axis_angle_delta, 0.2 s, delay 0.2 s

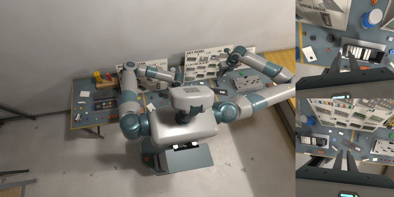R 416 -461 260, 0 0 -100, 0 -100 0, 16. L 391 -107 91, 0 1 -100, 33 -94 -1, 28. Base. Camera -93 177 1265, 38 -5 -92, -16 -99 -1

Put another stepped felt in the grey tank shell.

right position: 0.0 -0.1 0.0; rotation: -0.92 -0.31 -0.22 0.1
left position: -0.6 15.0 0.0; rotation: 0.00 0.02 1.00 24.5
base: 0.0 0.0 0.0
